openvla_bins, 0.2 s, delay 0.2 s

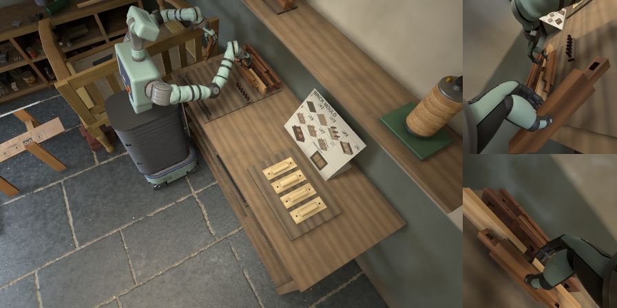R 87 -589 1796, -1 50 86, 87 -42 25, 35, tips 13 16 104, 18 63 106, 3 64 105. L -134 -746 1817, 2 49 87, -96 -23 15, 16, tips 13 -24 104, 18 -53 105, 4 -52 105. Base. Camera 1388, 0 -50 -87

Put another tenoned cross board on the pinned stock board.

129 131 133 128 128 128 113 128 128 128 128 128 128 128 128 128 120 125 129 127 133 138 4 128 128 128 128 128 128 128 128 128 128 128 128
